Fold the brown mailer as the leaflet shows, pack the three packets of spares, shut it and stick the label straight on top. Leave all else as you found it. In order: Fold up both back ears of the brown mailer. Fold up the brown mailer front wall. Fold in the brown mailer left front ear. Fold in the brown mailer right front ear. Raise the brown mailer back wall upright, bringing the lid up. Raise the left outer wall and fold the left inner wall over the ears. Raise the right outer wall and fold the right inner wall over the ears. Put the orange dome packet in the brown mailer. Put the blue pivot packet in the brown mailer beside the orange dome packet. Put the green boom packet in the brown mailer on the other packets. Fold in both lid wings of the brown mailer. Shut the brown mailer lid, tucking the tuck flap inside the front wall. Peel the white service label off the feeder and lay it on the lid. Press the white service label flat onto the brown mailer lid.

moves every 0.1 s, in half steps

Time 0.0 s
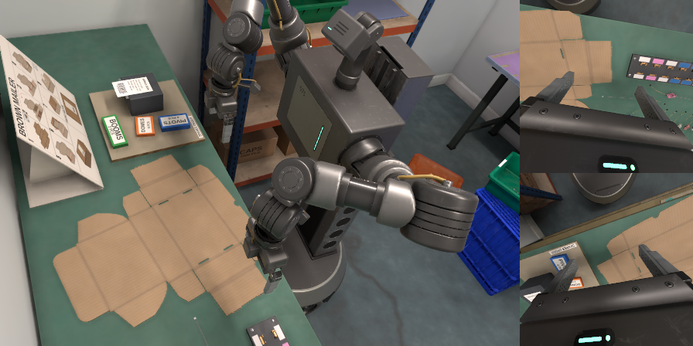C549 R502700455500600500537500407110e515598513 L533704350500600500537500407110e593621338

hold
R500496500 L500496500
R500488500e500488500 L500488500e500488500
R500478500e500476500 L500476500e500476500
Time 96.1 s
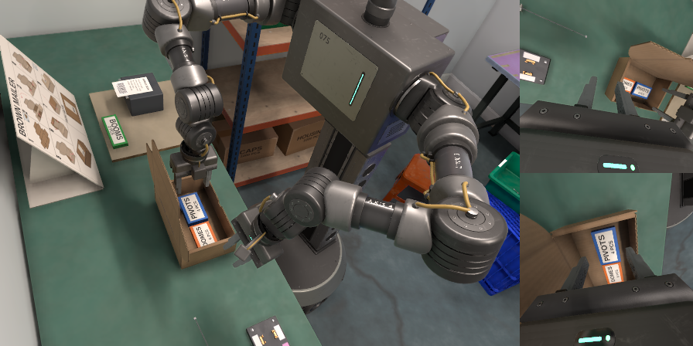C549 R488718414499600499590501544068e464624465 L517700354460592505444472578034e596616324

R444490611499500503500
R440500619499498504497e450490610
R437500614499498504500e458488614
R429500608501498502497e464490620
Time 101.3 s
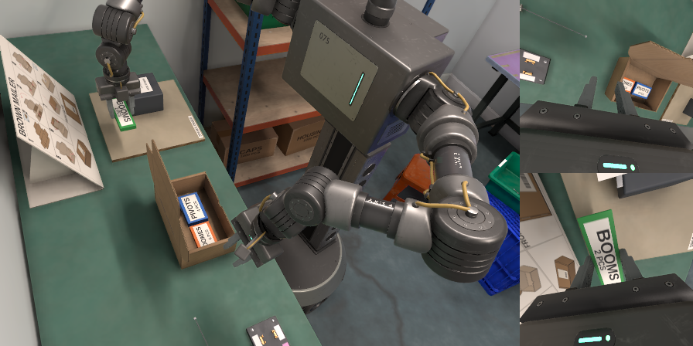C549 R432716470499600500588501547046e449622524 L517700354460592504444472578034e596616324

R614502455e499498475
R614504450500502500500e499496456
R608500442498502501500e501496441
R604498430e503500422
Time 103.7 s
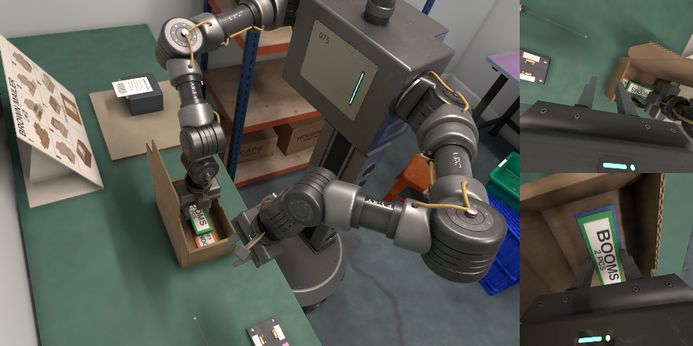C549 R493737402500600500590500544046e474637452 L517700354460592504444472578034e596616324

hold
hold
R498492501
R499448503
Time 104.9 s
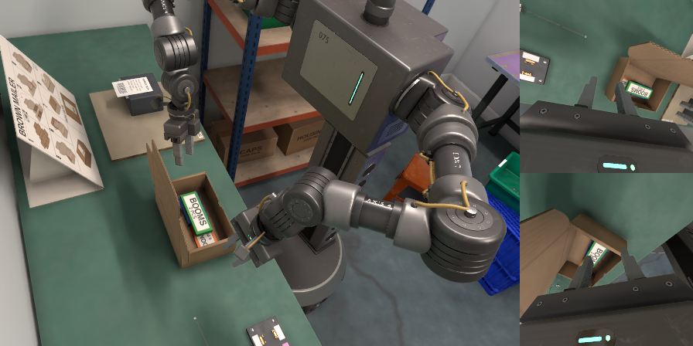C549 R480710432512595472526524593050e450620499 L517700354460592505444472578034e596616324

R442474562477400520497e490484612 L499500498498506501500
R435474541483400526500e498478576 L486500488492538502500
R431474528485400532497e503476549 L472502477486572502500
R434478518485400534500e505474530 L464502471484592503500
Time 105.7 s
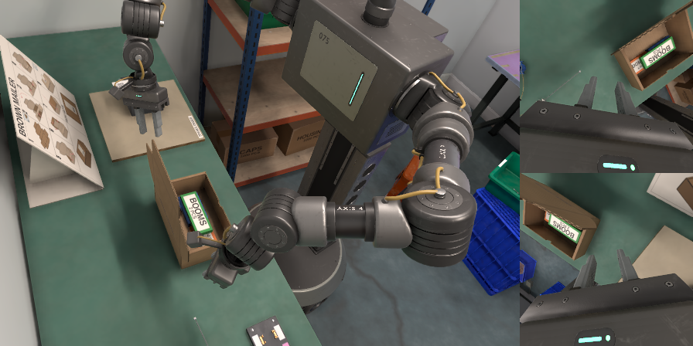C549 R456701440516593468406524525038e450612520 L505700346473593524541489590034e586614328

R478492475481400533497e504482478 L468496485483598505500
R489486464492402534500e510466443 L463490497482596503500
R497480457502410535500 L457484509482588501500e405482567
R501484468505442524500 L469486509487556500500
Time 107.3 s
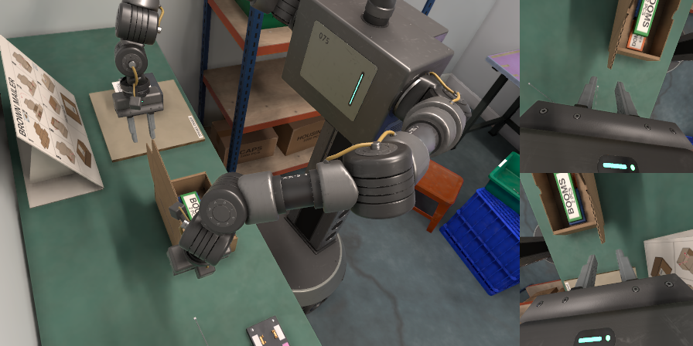C549 R454698432513596475410500456035e453604506 L496698346489596525590499544034e564609342

R513520475 L489518524
R516524470 L486524529
R513520473 L487522527
R507512483 L493514517
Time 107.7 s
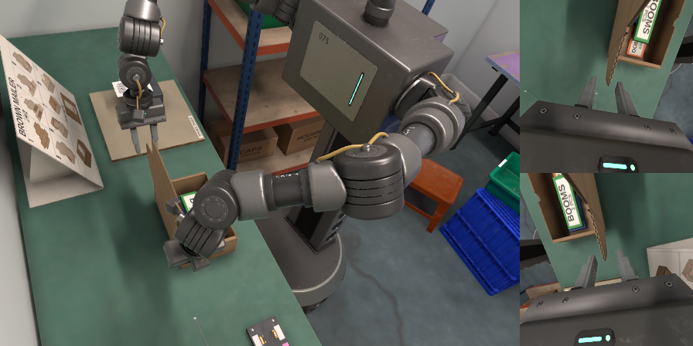C549 R457703426513596475410501456035e453607500 L494703351489596525590499544034e562611344

R503504495500500500500
L501498502
R503500501500500500465 L501498502500500500466
hold
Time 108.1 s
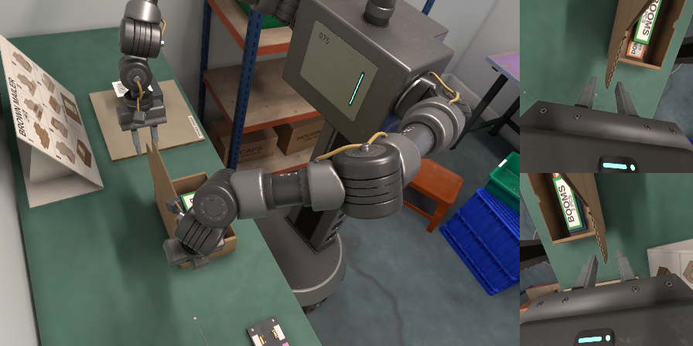C549 R457703426513596475410501456026e453607499 L493703352489596525590499544033e561612344

R500500500
hold
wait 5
R500498500
R500496500 L502498499
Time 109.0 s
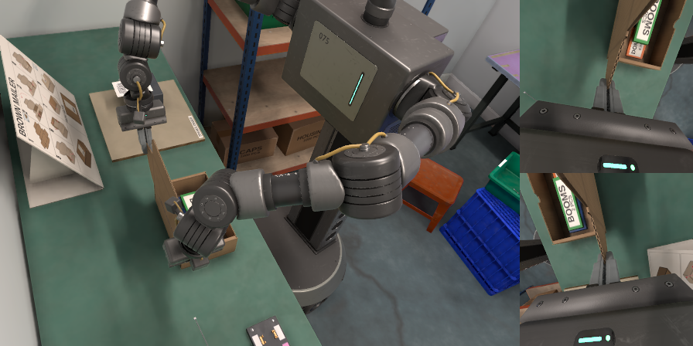C549 R457703426513596476410501456002e453607499 L493703352489596525590499544002e561612344

L502496499
hold
R501498502
hold
R501500502500502500500 L503500501500498500500
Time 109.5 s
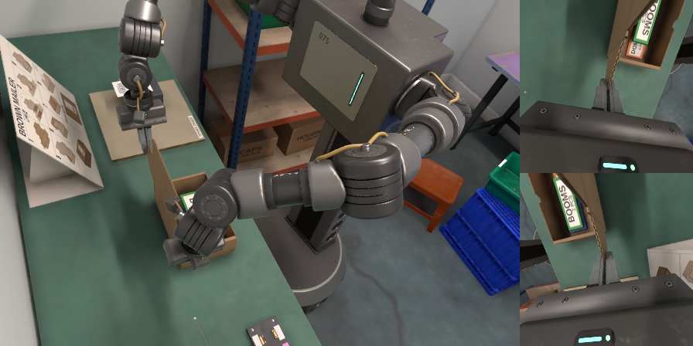C549 R457702426513596475410501456002e453607499 L493702352489596525590499544002e561612344

R503500501500512500500 L507500502500488500500
R509498501501524502500 L513500502500474500500
R516498497501540502500 L520498504501454502500
R520498490500554500500 L523498507500436500500
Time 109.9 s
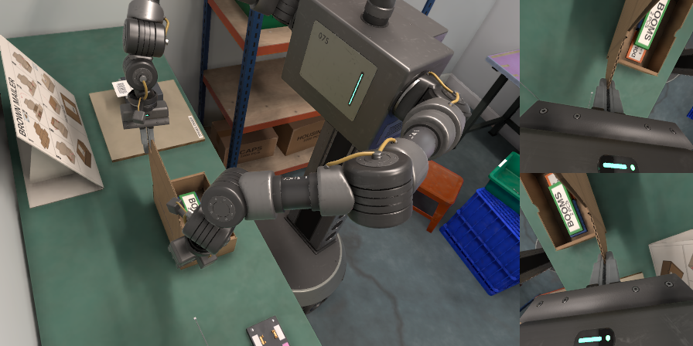C549 R459702426508596474404500471002e453607500 L496703352484596522580500560002e567612340

R521498481500568500500 L523498514500420500500
R523498474500576500500e510496459 L520500519500410500500
R524500463500580500500e519490438 L513500523500404500500
R524500455500580500500 L506500525500404500500
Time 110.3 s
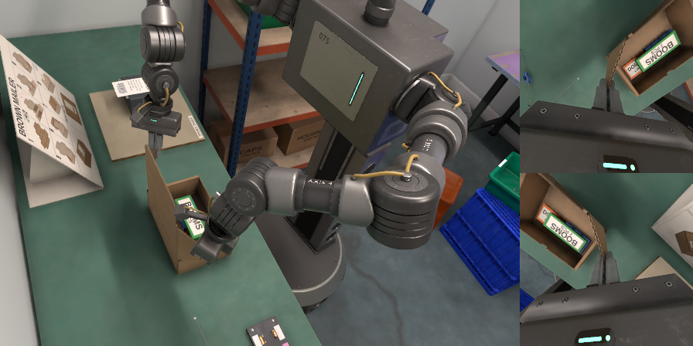C549 R463702421494596473403500524002e455607493 L500702356474596508529500596002e574614334

R522498449500580500500 L496500528500404500500
R519500446501580502500 L488500529501406502500e455498531
R516504449495570506500 L487504527497418505500
R516506455490558509500 L488506523495430510500
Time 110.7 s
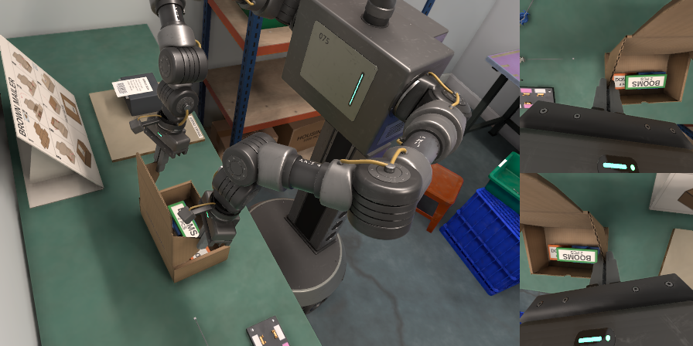C549 R467703410479596480431500572002e462608474 L499703361473596489464500593002e566615339

R513512469486538517500 L495512518491450519500
R512518477480520525500 L504518511485468526500
R510524486476506530500 L511526507480482531500
R508528493475498535500 L512528505477490534500
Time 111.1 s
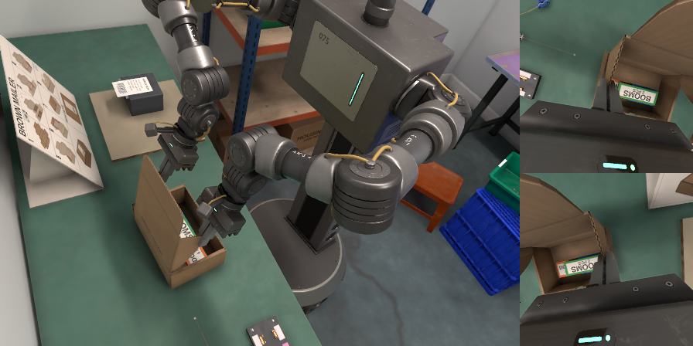C549 R469706405461588474446501584002e467612464 L499706363462588472440499580002e562618342

R505532496475494535500 L513532502475494535500
R504534499475494535500e532540446 L511534503475498533500e461536531
R502532499479494534500 L509532501473498529500e450532547
R504528501482494529500 L507528502477500526500e439524561
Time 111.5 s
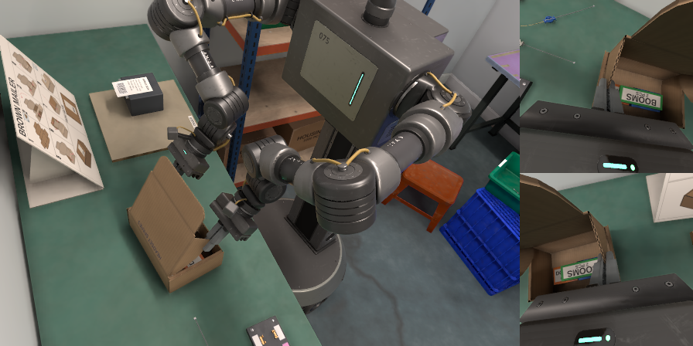C549 R470713405442570458442501582002e473619454 L501713363443570457438498579002e555626347

R504526501484496524500e550542445 L507524502481500520500e437520568
R503520501489496518500e554530446 L504518501486500515500e445512565
R500510500495498510500e536510466 L500506500492500507500e467504544
R500504500
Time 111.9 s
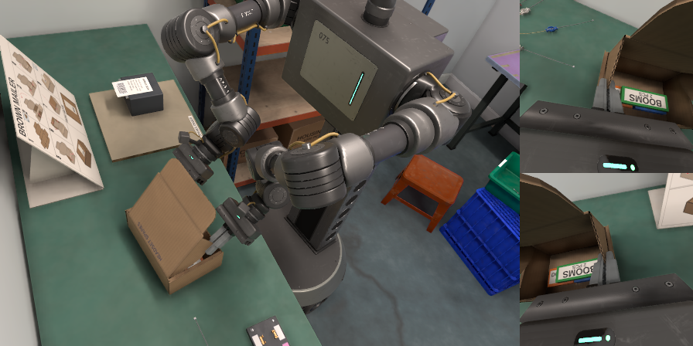C549 R471717405435558451440501580002e482625445 L503717364435558450439499579002e545629359

hold
hold
L497500499500500500514
hold
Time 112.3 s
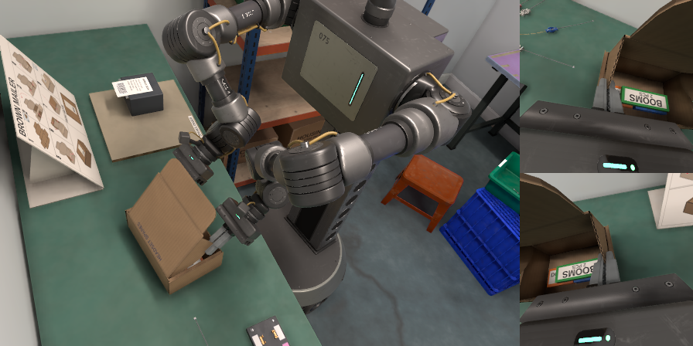C549 R471717405435558451440501580002e482625445 L503717364435558450439499579002e545629359

L500500500
hold
hold
hold
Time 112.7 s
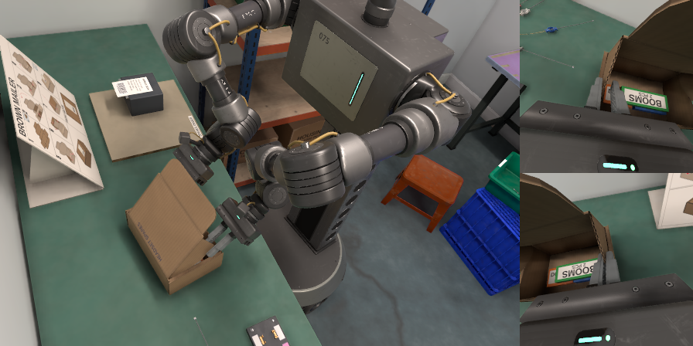C549 R471717405435558451440500580002e482625444 L502717364435558450439499579016e545629359

L511494507501500497500e493486513
L527486521504502492500e484466528
L540478529507502487500e479446540
L544470533508500485500e487438533
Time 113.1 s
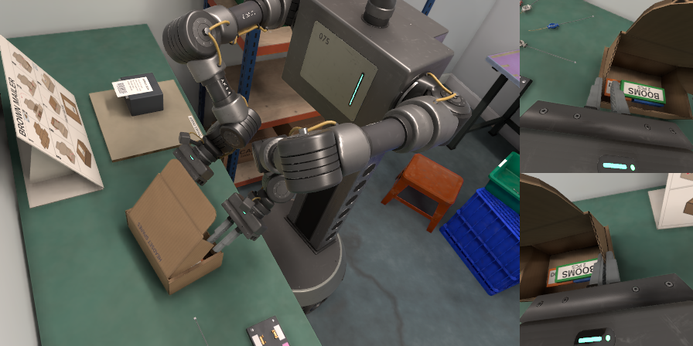C549 R471717405435558451440500580002e482625444 L507715367438562453439500580016e542623364

L548464506516494485500e532430469
L554460458528486483500
L545446430540474481540
L519420431555458481540
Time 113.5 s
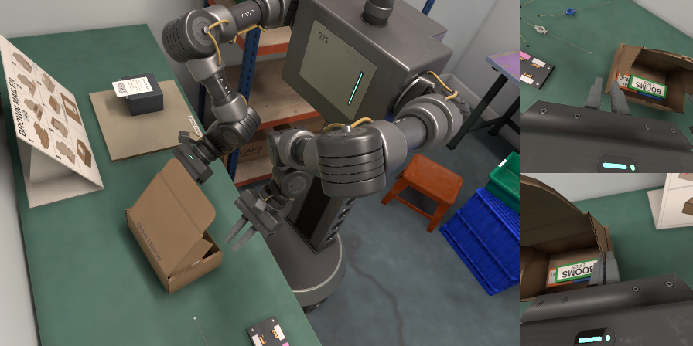C549 R471717405435558451440500580002e482625445 L517706362451577460431494572017e559608347

L485402452562446483540
L456398474562436483531
R497500505498500501500 L434414489555428481500
L411436502550416478500e437476555
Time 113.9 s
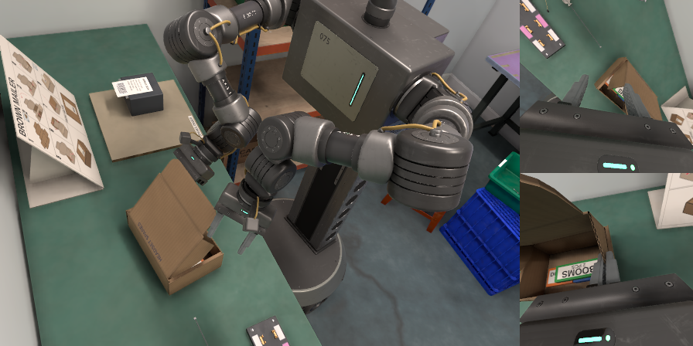C549 R471717405435558451440500580002e482625444 L510686354475595480406481528062e575596340

R497502499 L401462524544410478500e399486586
L404482557534404481500e384510599
L415496585524408484500e390532599
L432512598514426490500e410530595
